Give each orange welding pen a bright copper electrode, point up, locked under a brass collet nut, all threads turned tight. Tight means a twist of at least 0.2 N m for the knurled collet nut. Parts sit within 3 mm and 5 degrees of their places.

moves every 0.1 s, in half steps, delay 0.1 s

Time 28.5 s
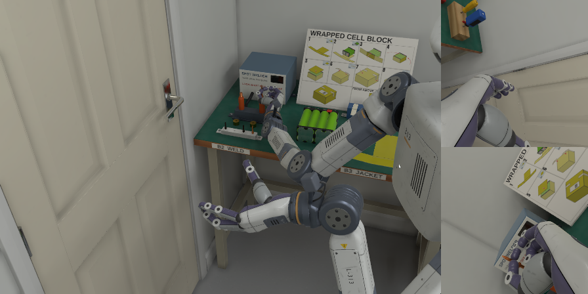C536 R527738661441482579581499559000t518537606i520552608m506544564r490542557l478541552e551734531 L493660432439492579573456552096t515512623i521394624m504394625r487393622l472396602e563730384

R500502500
R500504500
R500504500
R500504500
R500504500
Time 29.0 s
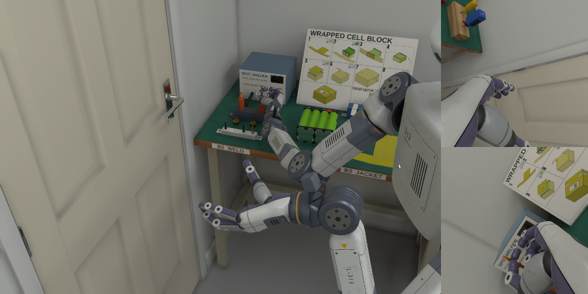C536 R527738661441482579581498559000t518537606i520552608m506544564r490542557l478541552e552734531 L493660432439492579573456552096t515512623i521394624m504394625r487393622l472396602e563730384

R500504500
hold
R500502500
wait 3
R500502500
R500504500
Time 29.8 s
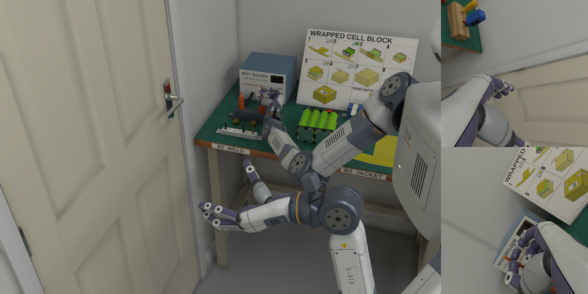C536 R527739661441482579581498559000t518537606i520552608m506544564r490542557l478541552e552735532 L493660432439492579573456552096t515512623i521394624m504394625r487393622l472396602e563730384

R500508500
R500508500
R500508500
R500506500
R500504500
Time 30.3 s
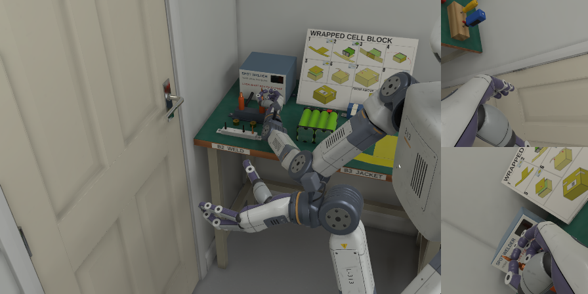C536 R527741661441482579581498559000t518537606i520552608m506544564r490542557l478541552e552735532 L493660432439492579573456552096t515512623i521394624m504394625r487393622l472396602e563730384

hold
hold
Rt500501500i500498499
Rt500500499i500499500
Rt500498500i500502500
Rt500496500i500505500
